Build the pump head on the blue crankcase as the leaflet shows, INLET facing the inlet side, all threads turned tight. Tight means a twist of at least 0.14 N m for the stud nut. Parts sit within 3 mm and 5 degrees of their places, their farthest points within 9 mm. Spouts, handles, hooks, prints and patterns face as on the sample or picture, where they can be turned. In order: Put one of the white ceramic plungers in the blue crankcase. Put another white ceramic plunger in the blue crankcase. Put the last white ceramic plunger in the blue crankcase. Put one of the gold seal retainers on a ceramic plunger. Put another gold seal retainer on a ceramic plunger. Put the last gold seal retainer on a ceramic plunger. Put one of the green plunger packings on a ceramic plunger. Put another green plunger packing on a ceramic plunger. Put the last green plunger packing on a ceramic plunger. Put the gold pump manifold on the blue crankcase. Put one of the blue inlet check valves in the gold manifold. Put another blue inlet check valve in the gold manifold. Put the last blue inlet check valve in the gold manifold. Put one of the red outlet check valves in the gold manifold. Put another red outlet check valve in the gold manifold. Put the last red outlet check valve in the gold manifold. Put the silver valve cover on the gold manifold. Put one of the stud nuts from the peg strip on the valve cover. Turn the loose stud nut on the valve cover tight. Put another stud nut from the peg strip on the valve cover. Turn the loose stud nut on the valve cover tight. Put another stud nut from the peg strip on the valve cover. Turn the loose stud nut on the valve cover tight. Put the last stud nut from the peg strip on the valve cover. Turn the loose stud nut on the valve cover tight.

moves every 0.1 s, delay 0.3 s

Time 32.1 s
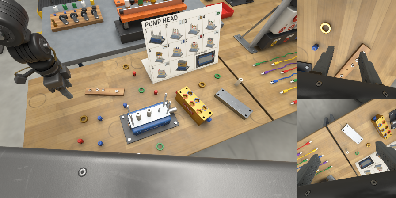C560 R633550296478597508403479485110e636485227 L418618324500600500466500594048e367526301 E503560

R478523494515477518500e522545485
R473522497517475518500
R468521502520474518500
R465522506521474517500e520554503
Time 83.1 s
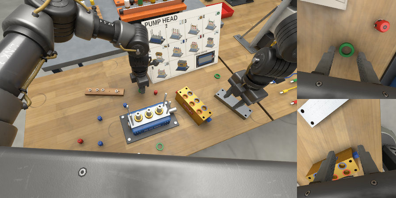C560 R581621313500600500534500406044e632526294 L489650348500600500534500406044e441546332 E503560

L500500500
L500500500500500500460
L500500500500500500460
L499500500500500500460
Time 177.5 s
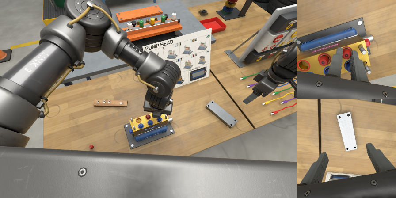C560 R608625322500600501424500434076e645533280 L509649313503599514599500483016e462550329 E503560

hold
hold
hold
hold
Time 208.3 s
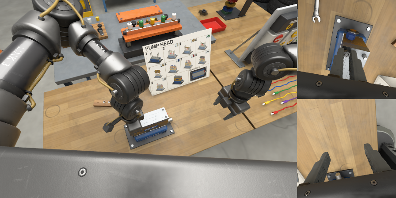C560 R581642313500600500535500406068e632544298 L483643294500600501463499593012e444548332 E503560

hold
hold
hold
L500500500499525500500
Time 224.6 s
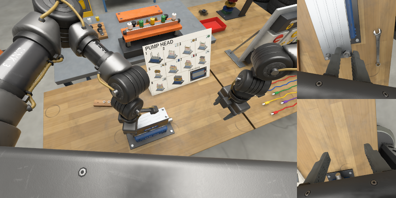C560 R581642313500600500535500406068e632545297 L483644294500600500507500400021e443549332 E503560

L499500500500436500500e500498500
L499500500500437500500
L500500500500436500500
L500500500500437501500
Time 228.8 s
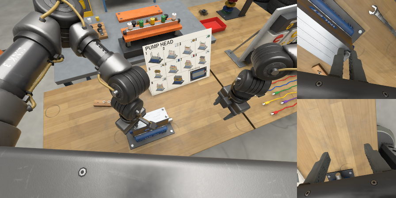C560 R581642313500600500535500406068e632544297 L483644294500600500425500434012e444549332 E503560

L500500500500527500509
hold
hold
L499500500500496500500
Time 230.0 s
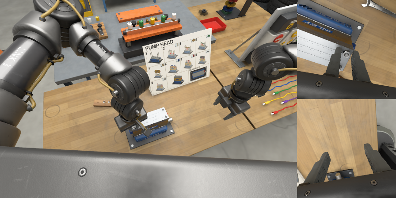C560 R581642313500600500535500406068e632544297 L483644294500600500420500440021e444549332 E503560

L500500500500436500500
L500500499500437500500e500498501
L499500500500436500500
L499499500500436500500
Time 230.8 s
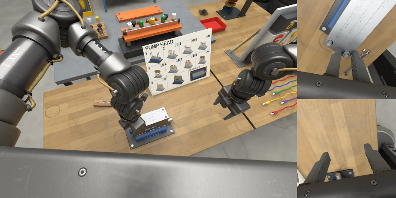C560 R581642313500600500535500406068e632544297 L483644294500600500576500435021e443549332 E503560

L500500500500436501500
L500500499500436500500
L500500500500436500500
L500500500500436500500e500498501
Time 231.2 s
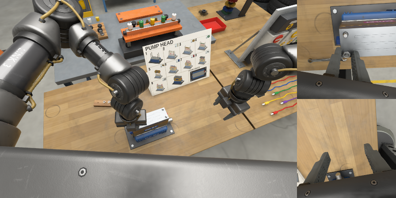C560 R581643313500600500535500406068e632545297 L483645294500600500598500518021e444550332 E503560

L500500500500436500500
L500499500500437500500
L500499500500445500500
L499500499500455500479
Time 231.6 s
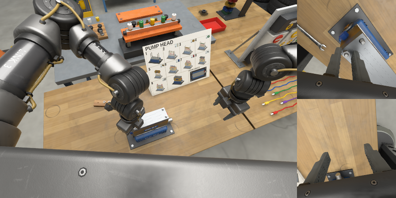C560 R581643313500600500535500406068e632545297 L483645294500600500547500588021e443550332 E503560

L499500499500474500500
L500500500500489500500
hold
hold
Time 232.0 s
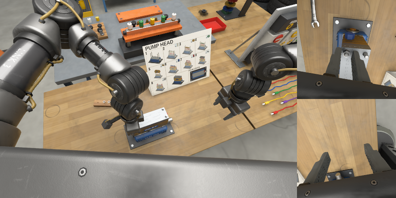C560 R581642313500600500535500406068e632544297 L483644294500600500471500596021e443550332 E503560

hold
hold
L500500500500523500500
L500500500500547500500e501497500
L500500500500558500500
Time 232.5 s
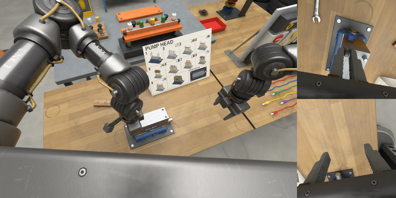C560 R581642313500600500535500406068e632544297 L483644294500600500462500593012e443550332 E503560

L500500500500558500500
L500500500500559500500
L500500500500560500500e501498500
L500500500500559500500
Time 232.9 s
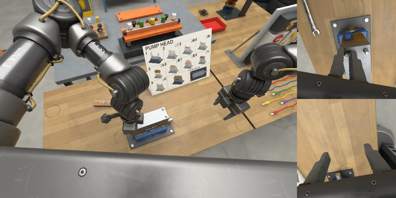C560 R581642313500600500535500406068e632544297 L483644294500600500513500599012e443550332 E503560

L500500500500559500500
L500500500500560500500
L500500500500560500500
L500500499500559500500e502497501
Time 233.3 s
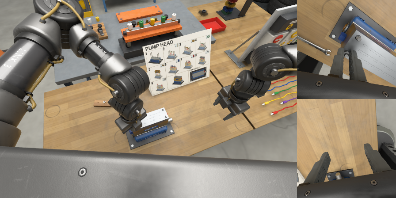C560 R581643313500600500535500406068e632545298 L483645294500600500582500557012e443550332 E503560

L500500499500559500500
L500500499500559500500
L500500500500559500500
L499500500500560500500
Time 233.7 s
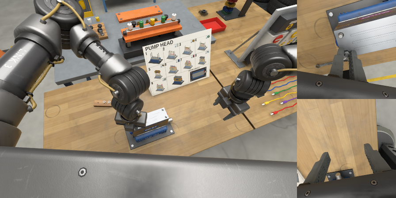C560 R581643313500600500535500406068e632544297 L483645294500600500597500477012e444550332 E503560

L499500500500559500500e499498501
L499500500500559500500
L499500500500558500500
L499500500500550500500
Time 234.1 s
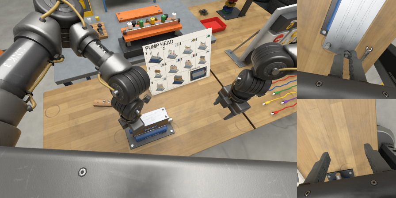C560 R581642313500600500535500406068e632544297 L483644294500600500548500412012e444549332 E503560

L499500500500541500500e500498500
L499500500500537500500
L499500500500535500500
L499500500500535500500
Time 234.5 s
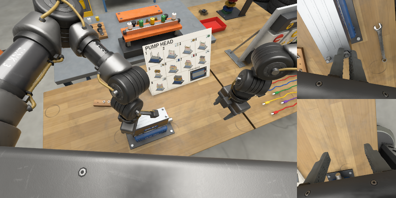C560 R580642313500600500535500406068e632544297 L483644294500600500472500404012e444549332 E503560

L499500500500535500500
L499500500500536500500
L499500500500535501500
L500500500500490500500
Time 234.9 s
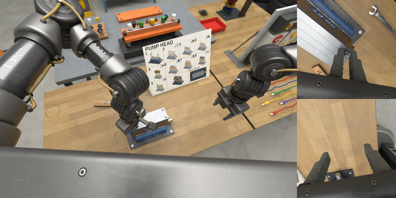C560 R580643313500600500535500406068e632545298 L483645294500600500429500430012e444550332 E503560

hold
hold
hold
hold
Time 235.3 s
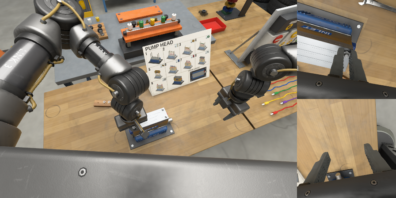C560 R580643313500600500535500406068e632545298 L483645294500600500412500452012e443550332 E503560

L500500500500499500510
L500500500500499500509
hold
hold
L500498500
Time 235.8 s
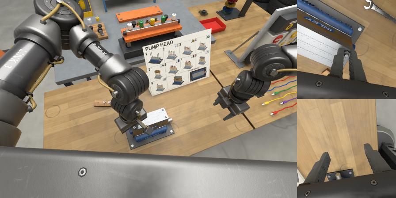C560 R581643313500600500535500406068e632545298 L483645294501600500418500442012e443551332 E503560

L499492499
L499485500500499500500
L499477502500495500500
L497474505500488500500
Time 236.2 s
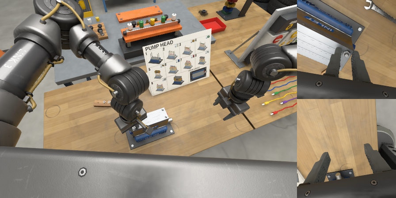C560 R581643313500600500535500406068e632545297 L483645294501600500419500442021e443550332 E503560

L494479509500477500500e488475500
L492486514500468500500
L491493517499462500500
L491499517499460500500
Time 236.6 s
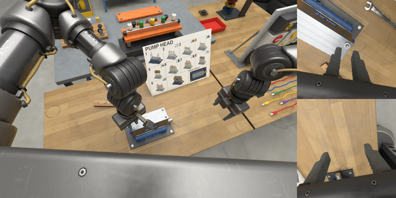C560 R580643313500600500535500406068e632545298 L482636296501600500426501433021e442543332 E503560

L491503517500459500500
L491505517500459500503
L491506517500460500500e484501499
L491507517500460500500e484503499
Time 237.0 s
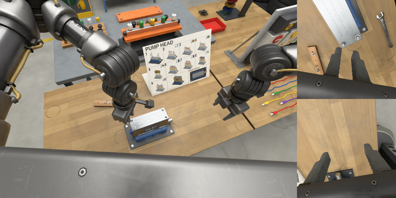C560 R581643313500600500535500406068e632545297 L479634302501600500471500404021e434538332 E503560

L491508518500459500500e484505499
L491510517500459500500
L491511517500460500500
L491511517500460500500
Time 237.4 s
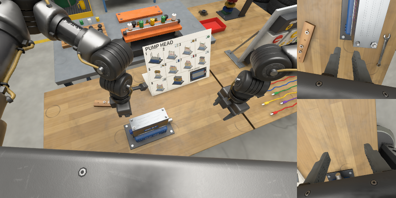C560 R581643313500600500535500406068e632545298 L475636309501600500529500404024e427539332 E503560

L491511517500460500500
L491512517500460500500
L491513517500460500500
L491514517500460500500
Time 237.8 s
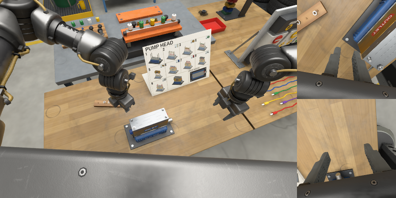C560 R581644313500600500535500406068e632545298 L471641316501600500576499436024e420544332 E503560

L491515517501459501500e491512498
L491515517500459501500e492511498
L491515517500460500500e491513497
L491516516500460500500e491514497
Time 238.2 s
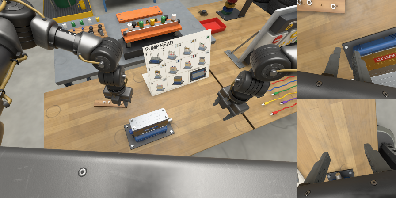C560 R581644313500600500535500406068e632545298 L468647323500600500599499488024e414549331 E503560

L491517517501460500500
L491519517500460500500
L491519517500459500500
L491520517500459500500
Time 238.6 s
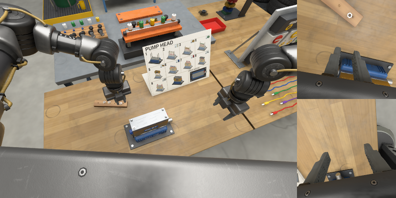C560 R581643313500600500535500406068e632545298 L464653331500600500590500544024e411554329 E503560

L491522517501460500500
L491523516501462500500
L492524514500466500500e500518496
L494522511500473500500
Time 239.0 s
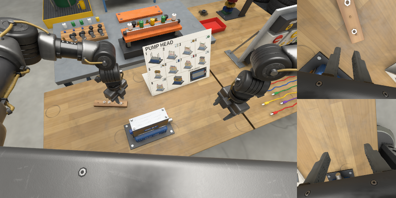C560 R581643313500600500535500406068e632545297 L460661338500600500551500586024e408562328 E503560

L497518507501483500500
L499513504501492500500
hold
hold
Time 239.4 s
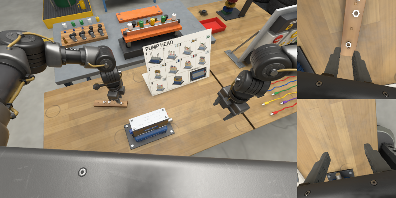C560 R581643313500600500535500406068e632545297 L457670343500600500509500600024e408569326 E503560

hold
L499504500
L500510500
L500516499
L501519499
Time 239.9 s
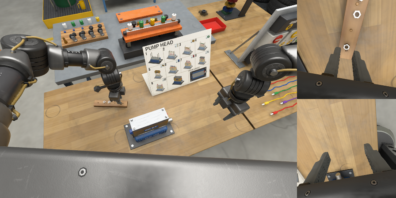C560 R581643313500600500535500406068e632545298 L457673344500600500505500600024e408572325 E503560

L501517500
L501512500
L500506500
hold
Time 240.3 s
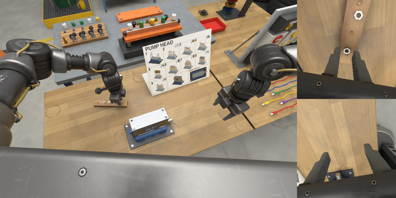C560 R581643313500600500535500406068e632545297 L457678343500600500505500600024e410576325 E503560

hold
L500500500500500500476
hold
hold
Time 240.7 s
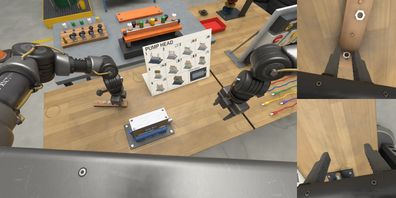C560 R581643313500600500535500406068e632545298 L457682343500600500506500600024e411578324 E503560

hold
hold
hold
L500495500
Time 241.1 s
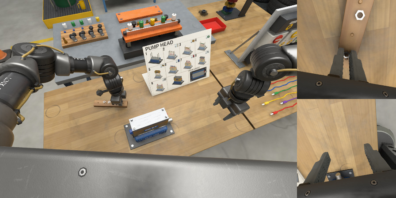C560 R581643313500600500535500406068e632545297 L457682343500600500506500600012e411578324 E503560

L500488500
L503480499500499500500
L509473496500497500500
L518467490500494500500e505482507
L528463486500491500500e513480509
L536462482499488500500e522481510
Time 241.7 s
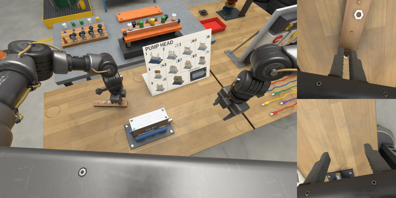C560 R581643313500600500535500406068e632545297 L458677343500600500505500600012e410575325 E503560

L541462480499486500500e531475512
L544463479499485500500e540467513
L544466478500484500500e543465511
L545468478500484500500e546466507
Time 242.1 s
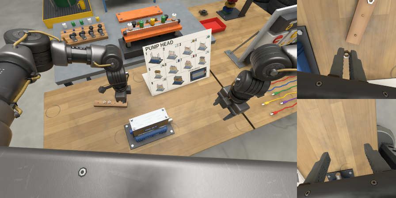C560 R581643313500600500535500406068e632545298 L468663338500600501493499600012e414568328 E503560

L547469477499483500500e551465504
L547472478499483500500e551468500
L545476478500484500500e546479497
L542480481500486499500
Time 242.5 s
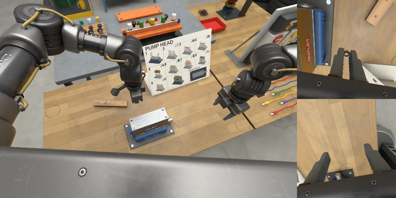C560 R581643313500600500535500406068e632545297 L486649330500600501472499596012e431554332 E503560

L535488483500488500500e536486494
L529494486500489500500e534487492
L524500488500491500500
L515506492499495499500
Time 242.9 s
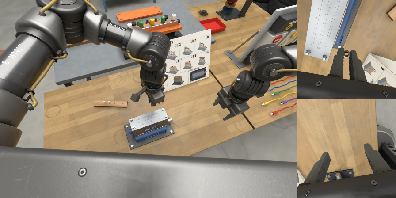C560 R580643313499600500535500406068e632545298 L504639321500600501451499587012e450545331 E503560

L507508496500498499500
L501507499500499500500
hold
hold
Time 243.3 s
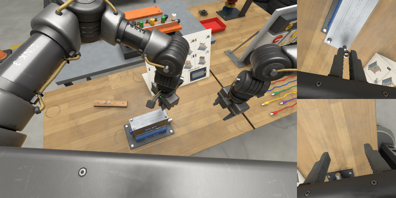C560 R580643313499600500535500406068e632545298 L514638316500600500441500581012e461543329 E503560

hold
hold
L500502501
L500504501
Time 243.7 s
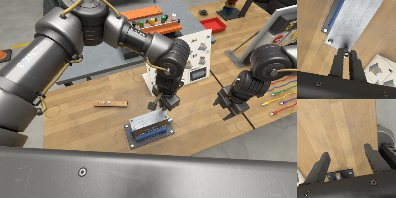C560 R581643313500600500535500406068e632545297 L515640316500600500440500580012e462545328 E503560

L500506501
L500506501
L500506500
L500506500
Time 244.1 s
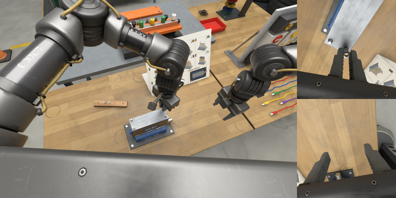C560 R581643313500600500535500406068e632545297 L515641316500600500440500580012e462545328 E503560

L500506500
L500506500
L500506500
L500507500
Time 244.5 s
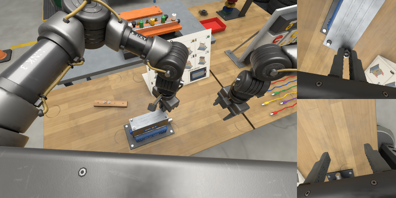C560 R580643313500600500535500406068e632545298 L515643316500600500440500580012e462547328 E503560

L500500501
hold
hold
hold
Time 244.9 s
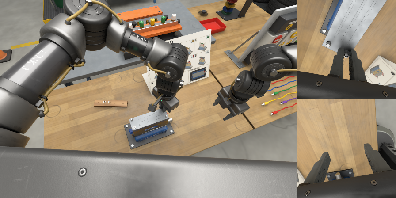C560 R581643313500600500535500406068e632545298 L515644317500600500440500580012e463548329 E503560

hold
hold
L500500500500525500500
L500500500500550500500
